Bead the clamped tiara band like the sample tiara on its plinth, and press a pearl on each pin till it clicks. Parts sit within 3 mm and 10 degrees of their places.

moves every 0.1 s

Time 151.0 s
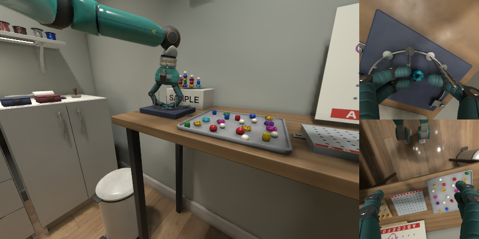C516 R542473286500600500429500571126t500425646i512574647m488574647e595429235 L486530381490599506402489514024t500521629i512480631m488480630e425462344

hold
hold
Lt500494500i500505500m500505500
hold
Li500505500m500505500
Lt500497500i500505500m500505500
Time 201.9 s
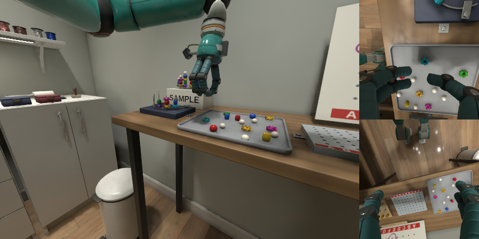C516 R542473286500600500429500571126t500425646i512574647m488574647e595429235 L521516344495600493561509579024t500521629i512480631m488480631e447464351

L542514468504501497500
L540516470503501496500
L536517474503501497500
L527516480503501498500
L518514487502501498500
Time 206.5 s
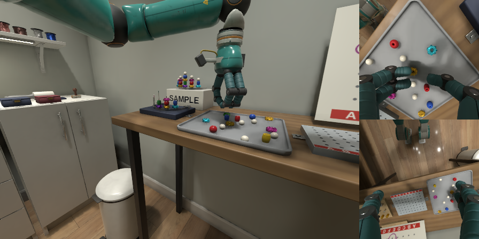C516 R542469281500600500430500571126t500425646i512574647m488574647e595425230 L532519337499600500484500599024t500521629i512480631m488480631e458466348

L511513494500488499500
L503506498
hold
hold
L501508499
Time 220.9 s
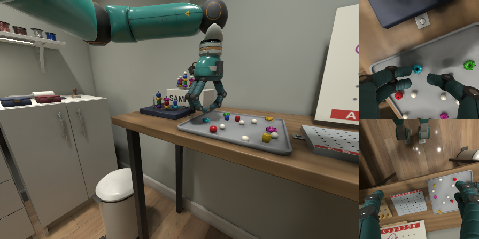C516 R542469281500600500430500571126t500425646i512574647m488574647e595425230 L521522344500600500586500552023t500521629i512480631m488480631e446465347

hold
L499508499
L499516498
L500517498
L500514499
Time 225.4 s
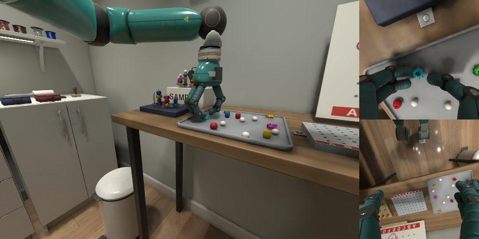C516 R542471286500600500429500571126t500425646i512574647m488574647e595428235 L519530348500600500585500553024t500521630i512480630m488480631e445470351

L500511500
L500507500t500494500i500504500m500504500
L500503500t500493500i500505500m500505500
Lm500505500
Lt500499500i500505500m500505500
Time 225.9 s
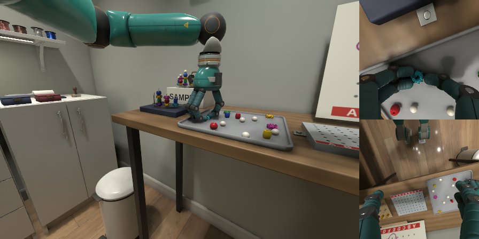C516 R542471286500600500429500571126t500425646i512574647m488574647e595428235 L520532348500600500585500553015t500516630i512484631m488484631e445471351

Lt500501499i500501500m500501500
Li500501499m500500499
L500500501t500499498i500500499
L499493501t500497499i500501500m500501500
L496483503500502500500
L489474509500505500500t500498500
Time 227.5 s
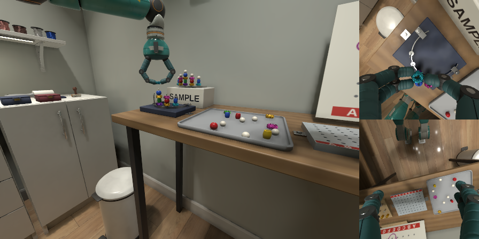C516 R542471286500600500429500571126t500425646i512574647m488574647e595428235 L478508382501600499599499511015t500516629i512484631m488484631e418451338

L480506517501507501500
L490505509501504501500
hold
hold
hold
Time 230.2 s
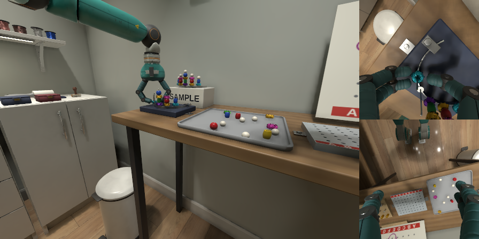C516 R542471286500600500429500571126t500425646i512574647m488574647e595428235 L475526385500600500600500506023t500521630i512480631m488480630e418454339

L502474499
L513466495499502500500
L527466490499503500500
L542476485500503500500e521509514
L551487481500504500500
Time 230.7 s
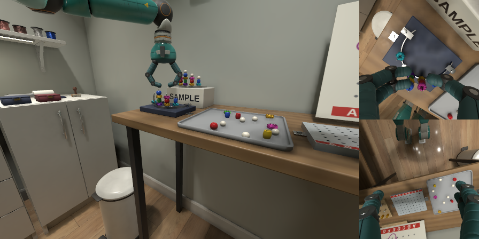C516 R542471286500600500429500571126t500425646i512574647m488574647e595428235 L489510380500600500600500502023t500521630i512480631m488480630e422455342

L555494480500505500500
L555499480500505500500
L555502481500504500500
L555504481499504500500
L555506480499504500500
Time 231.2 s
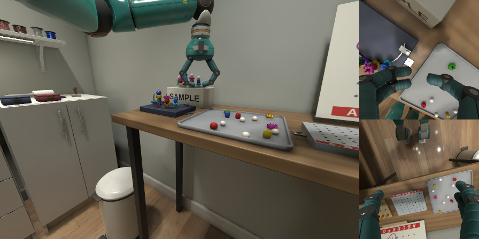C516 R542471286500600500429500571126t500425646i512574647m488574647e595428235 L519510369500600499600500493024t500521630i512480631m488480630e445464351

L555507480500505500500e548509505
L555509480501505500500
L555510480500504499500
L554512481500504499500
L554512482500504499500
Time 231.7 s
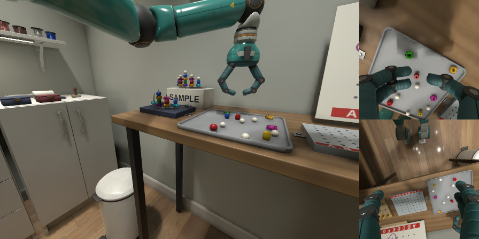C516 R542472286500600500429500571126t500425646i512574647m488574647e595428235 L547516359500600499599500485024t500521630i512480631m488480630e473470351

L551514482500504500500
L545514483501504500500
L535514487501504499500
L524513492
L511508496500501499500
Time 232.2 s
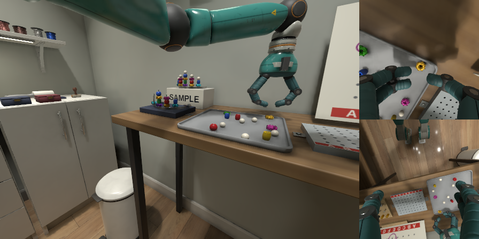C516 R542472286500600500429500571126t500425646i512574647m488574647e595428235 L569524351500600499598500479024t500521630i512480631m488480630e495474344

hold
hold
hold
L502507501
L503515502
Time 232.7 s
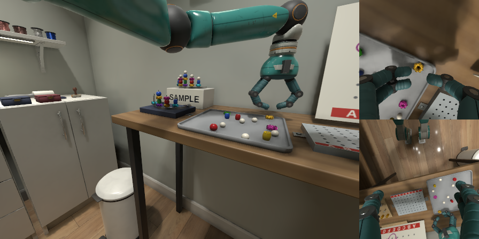C516 R542472286500600500429500571126t500425646i512574647m488574647e595428235 L570526351500600499598499479024t500521630i512480631m488480630e495475344

L502517502
L500514501
L500510500501501500500
L500507500
L500503500500500500500
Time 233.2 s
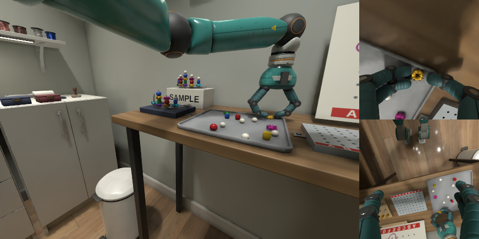C516 R542472286500600500429500571126t500425646i512574647m488574647e595428235 L570532352500600500597500478023t500520629i512480631m488480630e495478344

hold
Lt500495500i500504500m500504500
Lt500494500i500505500m500505500
Li500505500m500505500
L500501500t500497500i500505500m500505500
Lt500502500i500501500m500501500
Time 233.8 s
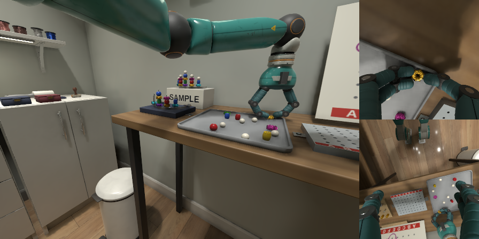C516 R542472286500600500429500571126t500425646i512574647m488574647e595428235 L570532352500600500598500478014t500516630i512484631m488484631e495478344

Lt500500499i500501499m500501499
L500499500
L499492500t500498499i500502499m500502499
L496483501500499500500
L484477505500495500500
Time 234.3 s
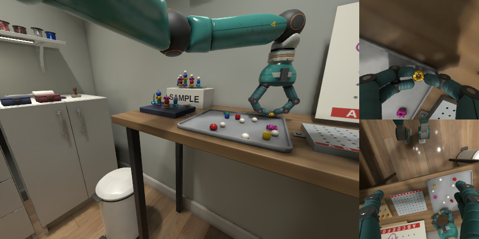C516 R542472286500600500429500571126t500425646i512574647m488574647e595428235 L569529352500600500598500479014t500517630i512485631m488485630e495476344

L470475508500492500500
L459477511500490500500
L452480513500489500500
L449483514499489500500
L448485514499489501500
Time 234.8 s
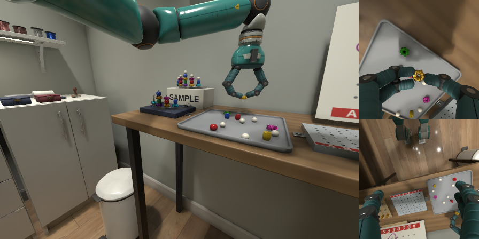C516 R542472286500600500429500571126t500425646i512574647m488574647e595428235 L547517358501600500600499497014t500517630i512485631m488485630e473471351

L447486515499489501500
L448487515499489500500
L447488514500489500500
L447489514500489501500
L447490515499489501500
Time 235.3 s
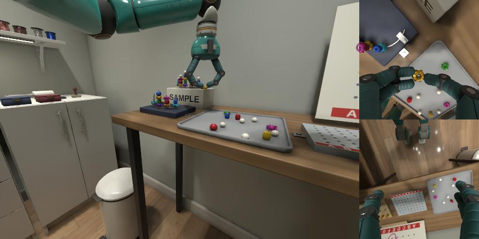C516 R542472286500600500429500571126t500425646i512574647m488574647e595428235 L517510366501600501598499519014t500517630i512485631m488485630e445464351

L447492515499488500500
L447492515500488500500
L447493515500489501500
L449495514500489501500
L454498513500490500500
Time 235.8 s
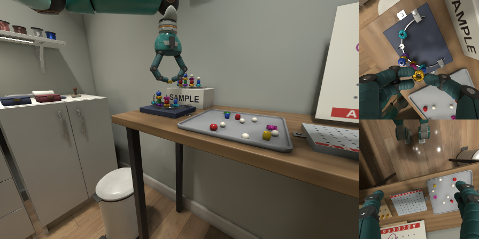C516 R542472286500600500429500571126t500425646i512574647m488574647e595428235 L491506374500600500593500538014t500517630i512485631m488485630e421454341

L464502510500491500500
L475504507500493500500
L487503504
L496501502500499501500
hold
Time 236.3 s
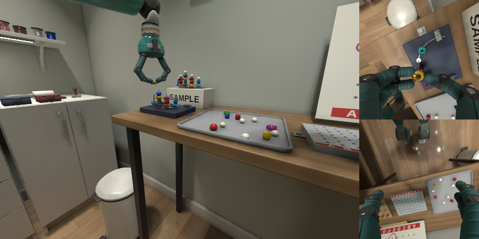C516 R542472286500600500429500571126t500425646i512574647m488574647e595428235 L477507378500600500587500549014t500517630i512485631m488485630e415448335

hold
L500509500
L500517500500500499500
L500517500
L500514500
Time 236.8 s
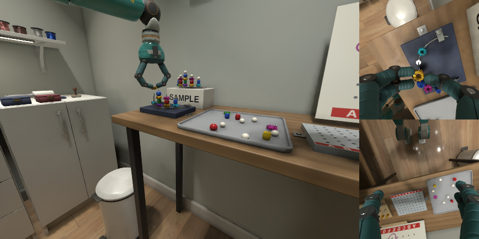C516 R542472286500600500429500571126t500425646i512574647m488574647e595428235 L477512378501600500587500549014t500517630i512485631m488485630e415449335

L501512500
L501511500
L500513500
L500517500
L500518500
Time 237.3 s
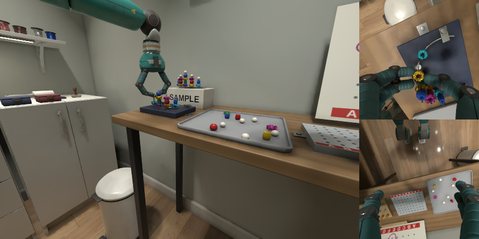C516 R542472286500600500429500571126t500425646i512574647m488574647e595428235 L477520378501600500587500549014t500517630i512485631m488485630e415450336

L500516501
L500512501
L500509500m500501500
Lt500499500i500501500
Lt500501500i500499500m500499500
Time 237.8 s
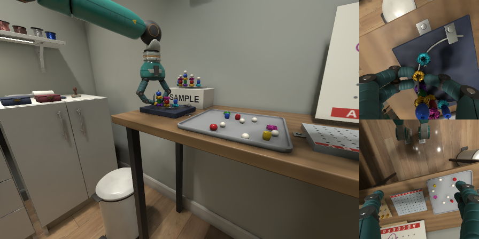C516 R542472286500600500429500571126t500425646i512574647m488574647e595428235 L477526378501600500587500549014t500516630i512485631m488485631e416451337

Lt500503500i500498500m500498500
L500500500t500504500i500496500m500496500
Lt500504500i500495500m500496500
Li500497500
Lt500501500m500498500
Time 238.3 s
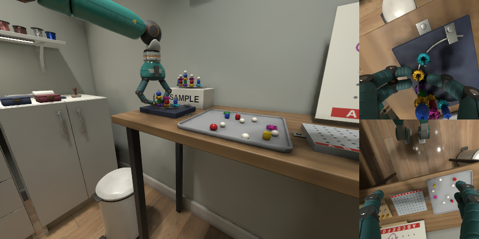C516 R542472286500600500429500571126t500425646i512574647m488574647e595428235 L477526378501600500587500549023t500521629i512480631m488481631e415451337

hold
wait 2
L500488500
L501476498500501500500t500499500i500501500
L507467492500507500500t500497499i500502499m500502499
L514466484500514500500t500499500i500501500m500501500
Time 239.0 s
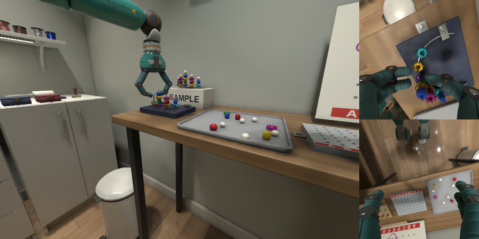C516 R542472286500600500429500571126t500425646i512574647m488574647e595428235 L477519377501600500588499547023t500521630i512481631m488480631e415449336

L524477472500521501500t500498499i500502499m500502499
L532492463500525501500t500496498i500504498m500503499
L536502460500527500500t500494497i500505498m500504498
L536506460500527500500t500501501i500499501m500500501e518514514
L535508459499527500500e524515516
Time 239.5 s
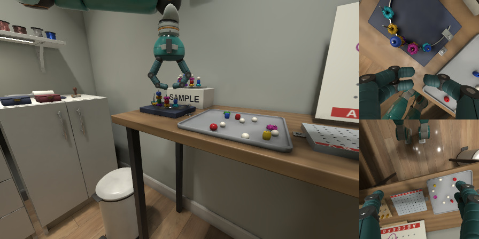C516 R542472286500600500429500571126t500425646i512574647m488574647e595429235 L495512357500600500600500500014t500516627i512485629m488484629e421454341

L536510459499527500500e527516517
L535513460500527500500e534521518
L535515461500527500500e536522517
L532516463499525500500
L529516466500524500500
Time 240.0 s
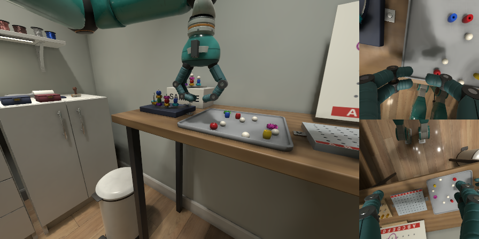C516 R542471286500600500429500571126t500425646i512574647m488574647e595428235 L512517337500600500589500455019t500519629i512482631m488482631e440464350

L522516475500520500500
L514515484500515500500
L507509492
L502503498499502500500
L500500500
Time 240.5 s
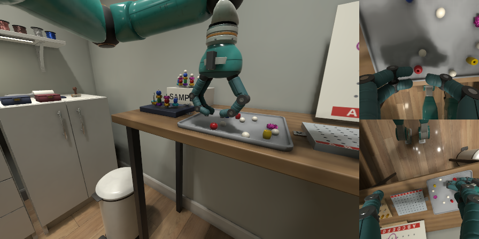C516 R542471286500600500429500571126t500425646i512574647m488574647e595428235 L521524327500600500573500432019t500519629i512482631m488482631e450470352

hold
L500501500
L499508499
L499516499501500499500
L499517499
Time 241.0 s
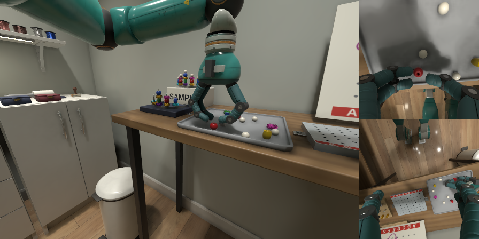C516 R542471286500600500429500571126t500425646i512574647m488574647e595428235 L520529327500600500574500432019t500519629i512482631m488482631e449472352

L500514499500500500500
L500511500
L500507501t500496500i500504500m500504500
L500504500t500495500i500505500m500505500
L500502500i500505500m500505500
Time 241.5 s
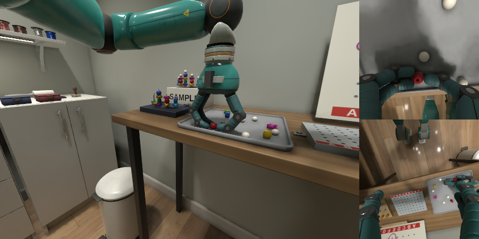C516 R542471286500600500429500571126t500425646i512574647m488574647e595428235 L520533327500600500574500432013t500515629i512485630m488486630e449474352

Lt500497500i500505500m500505500
Lt500502500i500499500m500505500
Lt500500499i500501499m500500499
L500501500m500499500
L500494500500499500500t500498500i500502500
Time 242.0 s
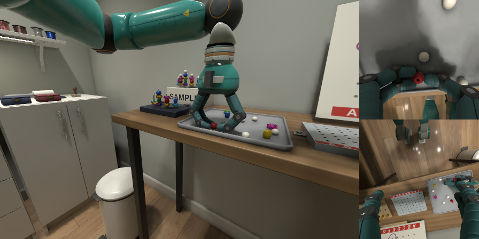C516 R542471286500600500429500571126t500425646i512574647m488574647e595428235 L520532327500600500574500432011t500516629i512486630m488488630e449474352

L498485502500497500500t500498500
L491476510500491500500
L483472519500484500500m500502500
L475472528500479500500
L470475534499476500500m500502499
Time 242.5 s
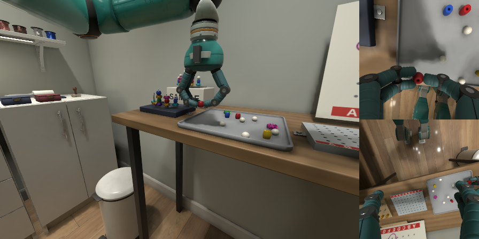C516 R542471286500600500429500571126t500425646i512574647m488574647e595428235 L512519337500600500589500455010t500515629i512487630m488488631e440466350

L468478538499475500500t500498499i500502499
L468481539500475500500
L467483539500474500500
L467485539500474500500
L466487539500474500500
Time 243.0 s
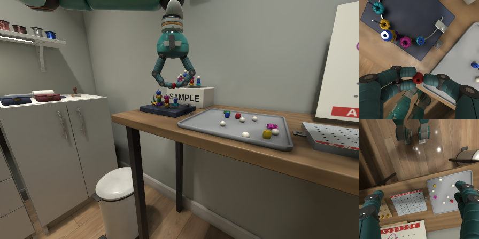C516 R542471286500600500429500571126t500425646i512574647m488574647e595428235 L494509358501600499600499502009t500515629i512488630m488488630e422454341

L466489539501474500500
L467491538501475500500
L470494535500476500500
L477500527500480501500
L485504519500484501500
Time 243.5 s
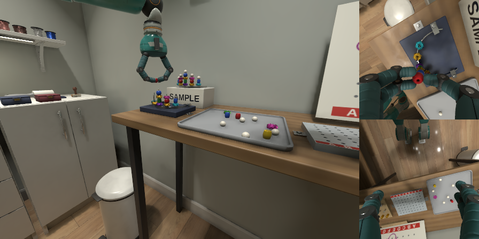C516 R542471286500600500429500571126t500425646i512574647m488574647e595428235 L478507376500600500589500545009t500514629i512488630m488488630e415448335

L492504510501491500500
hold
hold
hold
hold
hold
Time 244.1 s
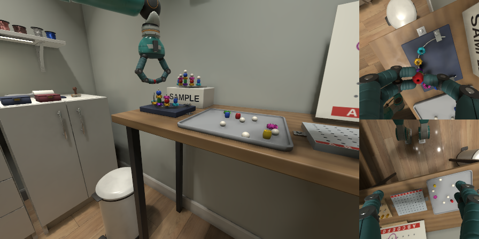C516 R542471286500600500429500571126t500425646i512574647m488574647e595428235 L477508378500600501587499549009t500514629i512488630m488488630e415448335

L500509500
L500517500499500500500
L500518500
L500514501500500500500
L500513500
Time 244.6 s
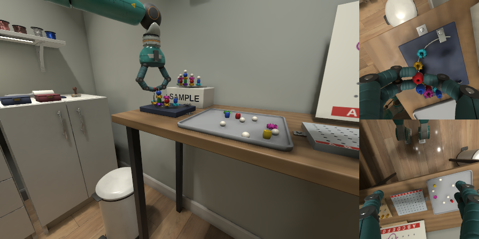C516 R542471286500600500429500571126t500425646i512574647m488574647e595428235 L477515378500600500587500549009t500514629i512488630m488488630e415449336

L500513500
L500514500
L500515500
L500514500
L500510500t500499500i500501500
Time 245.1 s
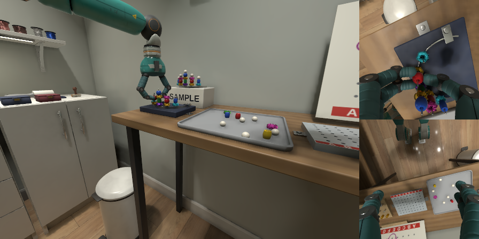C516 R542471286500600500429500571126t500425646i512574647m488574647e595428235 L477522378500600500587500549009t500514629i512488630m488488630e416451336

L500505500
Lt500501500i500499500m500499500
Lt500502500i500498500m500498500
Lt500504500i500496500m500496500
Lt500504500i500496500m500496500
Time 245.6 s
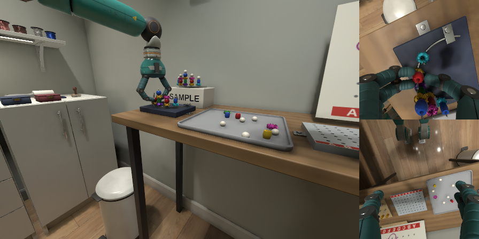C516 R542471286500600500429500571126t500425646i512574647m488574647e595428235 L477524378500600500587500549014t500517629i512486631m488486630e416451337

Lt500502500m500496500
Li500498500
hold
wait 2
L500486500
L502473498t500502500i500498500m500498500
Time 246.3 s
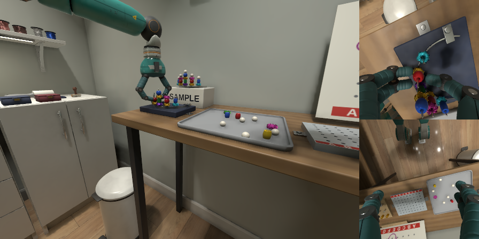C516 R542471286500600500429500571126t500425646i512574647m488574647e595428235 L477523378500600500587500549019t500519629i512482631m488482630e415450336

L514466491500501500500
L528466482500503500500i500498500m500498500
L541477474500503500500e519511515
L549490469499503500500e530516521
L554498466499504500500e537519523
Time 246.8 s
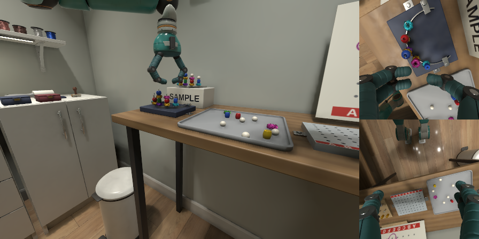C516 R542471286500600500429500571126t500425646i512574647m488574647e595428235 L494507367500600500589500545023t500521629i512480631m488480630e423454342

L553504466500504500500
L553506467500504500500
L553508467500504500500
L553511467500504500500
L552512467500504500500
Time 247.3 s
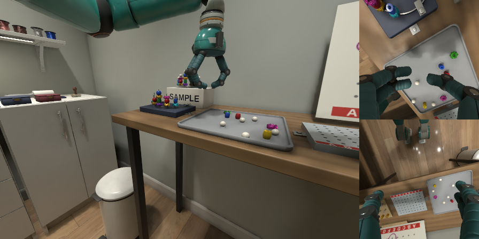C516 R542471286500600500429500571126t500425646i512574647m488574647e595428235 L523511349500600500592500538023t500521629i512480631m488480630e449466352

L551514467499503500500e553514503
L550515468499504500500e554511498
L548516470500504499500
L543517472500503499500
L533518479500503500500
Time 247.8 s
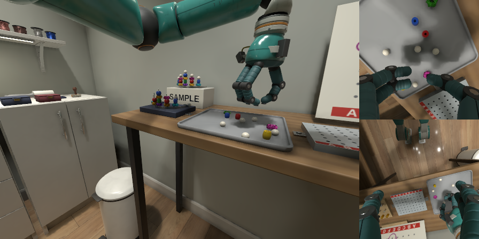C516 R542471286500600500429500571126t500425646i512574647m488574647e595428235 L548518333500600500595500532023t500521629i512480631m488480630e478473350

L522514486
L511508493500501499500
L503503498
hold
hold
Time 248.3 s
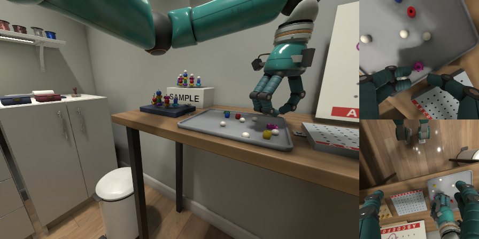C516 R542471286500600500429500571126t500425646i512574647m488574647e595428235 L556524328500600500595500530023t500521629i512480631m488480630e485475349

L500508502
L500515502
L500517501
L500514500
L500510500
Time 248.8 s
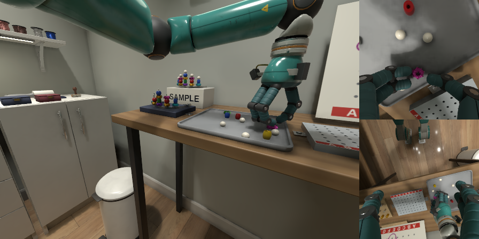C516 R542471286500600500429500571126t500425646i512574647m488574647e595428235 L556530328500600500595500530023t500521629i512480631m488480630e484479348

L500507500t500495500i500504500m500504500
Lt500494500i500505500m500505500
L500501500i500505500m500505500
Lt500497500i500505500m500505500
Lt500502500i500502500m500500499
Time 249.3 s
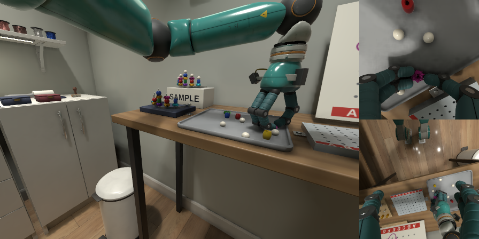C516 R542471286500600500429500571126t500425646i512574647m488574647e595428235 L556532328500600500595500530015t500516630i512485631m488483631e484480348

Lt500500499i500502499m500502499
L500499500
L498492501t500498499m500502499
L494484504501499500500
L482480512500498500500
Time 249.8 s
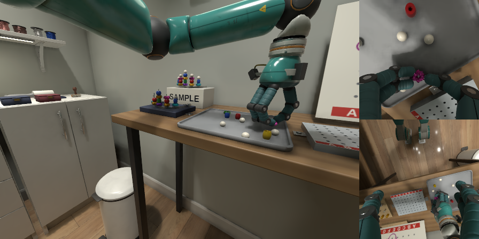C516 R542471286500600500429500571126t500425646i512574647m488574647e595428235 L555529329500600500595500530015t500517629i512486631m488484631e483478349

L468480520500497500500
L457481527500497500500
L452481530500497500500
L451482530500496500500
L451484530500496500500
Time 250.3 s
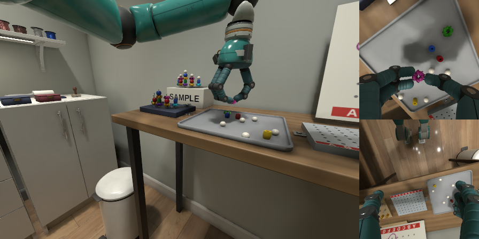C516 R542471286500600500429500571126t500425646i512574647m488574647e595428235 L532518343501600500593499536015t500517629i512486631m488484631e458470353

L450485531499497501500
L450485532499497501500
L450486532500496500500
L450487531500496500500
L450488531500497501500
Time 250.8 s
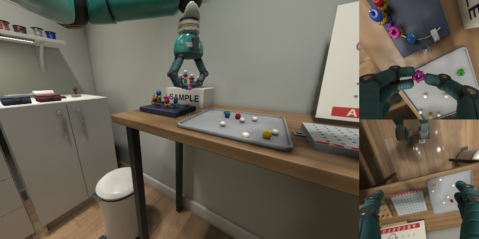C516 R542471286500600500429500571126t500425646i512574647m488574647e595428235 L507511359501600500591499542015t500517629i512486631m488484631e431459346

L450489531500497501500
L452491530501496500500
L456493528501496500500
L465498522500497501500
L476503515500498501500
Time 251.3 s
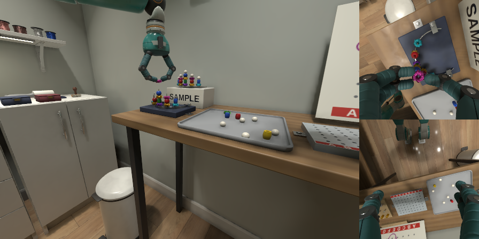C516 R542471286500600500429500571126t500425646i512574647m488574647e595428235 L480506376500600500587500548015t500517629i512486631m488484631e416449336

L488503508
L496501503
hold
hold
L500507500
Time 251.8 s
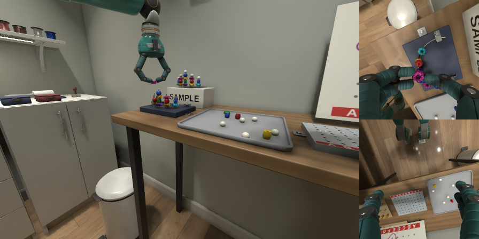C516 R542471286500600500429500571126t500425646i512574647m488574647e595428235 L476507378500600500587500549015t500517629i512486631m488484631e415448335

L501515499
L500516499
L500514500
L500511501500500499500
L500509500
